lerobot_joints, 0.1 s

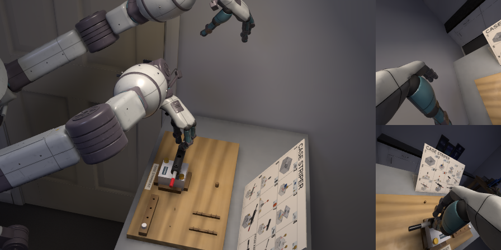R joints 155 11 -113 90 89 -100 130, 784 26 164, 3 -2 -100, 51 -86 4, 8, tips 22 43 153, 34 71 155, 8 70 154. L joints 149 12 -67 37 53 -105 9, 940 196 477, -16 34 -93, -99 -4 16, 119, tips 21 14 152, 30 -130 154, 6 -130 154. Torso joints 294. Base. Camera 548 -1090 1157, 17 76 -63, 98 -17 6
{"right_j1.pos": 155.2, "right_j2.pos": 11.4, "right_j3.pos": -112.8, "right_j4.pos": 90.3, "right_j5.pos": 89.4, "right_j6.pos": -100.2, "right_j7.pos": 129.9, "right_grip.pos": 6, "right_thumb_x.pos": 21.6, "right_thumb_y.pos": 42.6, "right_thumb_z.pos": 153.3, "right_index_x.pos": 34.5, "right_index_y.pos": 70.9, "right_index_z.pos": 155.2, "right_middle_x.pos": 8.5, "right_middle_y.pos": 70.1, "right_middle_z.pos": 154.2, "left_j1.pos": 149.3, "left_j2.pos": 11.7, "left_j3.pos": -66.6, "left_j4.pos": 37.5, "left_j5.pos": 52.7, "left_j6.pos": -105.2, "left_j7.pos": 9.2, "left_grip.pos": 100, "left_thumb_x.pos": 21.4, "left_thumb_y.pos": 13.5, "left_thumb_z.pos": 151.9, "left_index_x.pos": 29.9, "left_index_y.pos": -129.6, "left_index_z.pos": 153.6, "left_middle_x.pos": 5.8, "left_middle_y.pos": -130.1, "left_middle_z.pos": 154.5, "t1.pos": 294.1, "forward.pos": 0.0, "left.pos": 0.0, "turn_left.pos": 0.0}

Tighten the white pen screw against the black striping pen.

{"right_j1.pos": 155.6, "right_j2.pos": 17.5, "right_j3.pos": -111.0, "right_j4.pos": 98.2, "right_j5.pos": 80.7, "right_j6.pos": -90.2, "right_j7.pos": 113.8, "right_grip.pos": 8, "right_thumb_x.pos": 21.6, "right_thumb_y.pos": 41.7, "right_thumb_z.pos": 153.2, "right_index_x.pos": 34.5, "right_index_y.pos": 71.7, "right_index_z.pos": 155.3, "right_middle_x.pos": 8.5, "right_middle_y.pos": 72.1, "right_middle_z.pos": 154.3, "left_j1.pos": 149.4, "left_j2.pos": 11.5, "left_j3.pos": -66.6, "left_j4.pos": 37.3, "left_j5.pos": 52.6, "left_j6.pos": -105.2, "left_j7.pos": 9.2, "left_grip.pos": 100, "left_thumb_x.pos": 21.4, "left_thumb_y.pos": 13.5, "left_thumb_z.pos": 151.9, "left_index_x.pos": 29.9, "left_index_y.pos": -129.6, "left_index_z.pos": 153.6, "left_middle_x.pos": 5.8, "left_middle_y.pos": -130.1, "left_middle_z.pos": 154.5, "t1.pos": 293.7, "forward.pos": 0.0, "left.pos": 0.0, "turn_left.pos": 0.0}
